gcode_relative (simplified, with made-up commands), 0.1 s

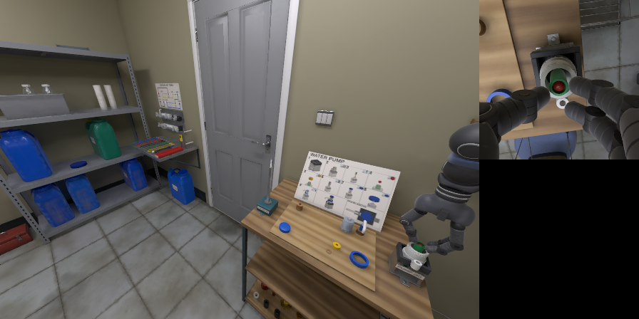R 793 -188 169, -1 -4 -100, -19 -98 4, 18, tips 0 -22 177, 15 20 179, -15 17 177. Base. Camera 128 53 641, 70 57 -42, 63 -78 -1

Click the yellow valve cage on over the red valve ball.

G91 G1 X-1.1 Y3.6 Z8.6 A0.5 B-0.9 C1.0 S38.0
